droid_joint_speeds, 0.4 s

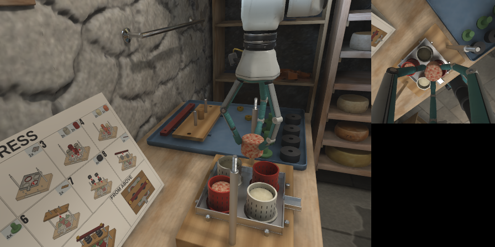R joints 95 37 -97 127 89 -84 -105, 457 -59 166, 0 0 -100, -97 -26 -1, 45, tips 0 -29 199, 26 15 199, -25 15 199. Torso joints 385. Base. Camera 432 450 453, 31 -85 -43, -95 -31 -6

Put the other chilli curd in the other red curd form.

[-0.07, 0.01, -0.04, 0.11, -0.11, 0.02, 0.10, 0.82, 0.000, 0.000, 0.000, 0.000, 0.000, 0.000, 0.000, 0.000, 0.000, 0.000, 0.000, 0.000, 0.000]
